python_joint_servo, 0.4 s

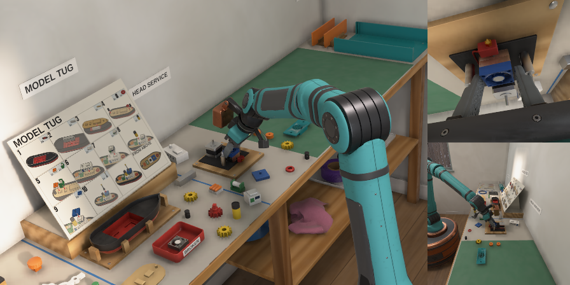R joints 7 11 103 28 40 -50, 846 -24 50, 51 24 -83, -43 90 0, 45. Camera -713 709 1051, 80 -35 -49, -46 -88 -12
arm.servo_j([0.116, 0.184, 1.798, 0.490, 0.695, -0.868])
arm.gripper.move(0.045)

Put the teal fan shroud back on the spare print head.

arm.servo_j([0.122, 0.171, 1.753, 0.462, 0.751, -0.834])
arm.gripper.move(0.051)
